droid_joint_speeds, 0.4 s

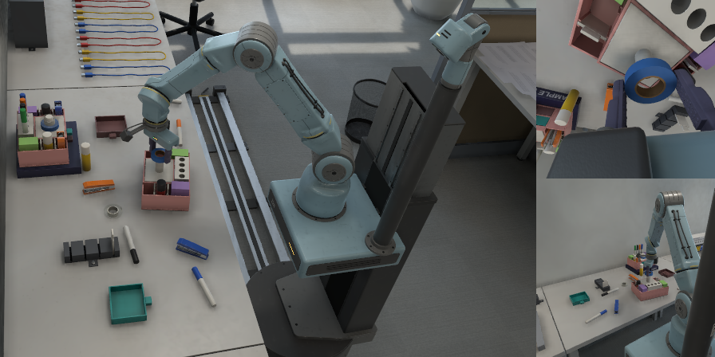R joints 18 35 -8 104 -5 47 103, 523 -205 135, 1 0 -100, -56 83 0, 50. Torso joints 476. Base. Camera 774 1123 1313, -32 -67 -67, -95 28 16

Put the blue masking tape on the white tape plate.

[0.00, 0.03, 0.00, 0.01, 0.02, -0.05, 0.01, 0.44, 0.000, 0.000, 0.000, 0.000]
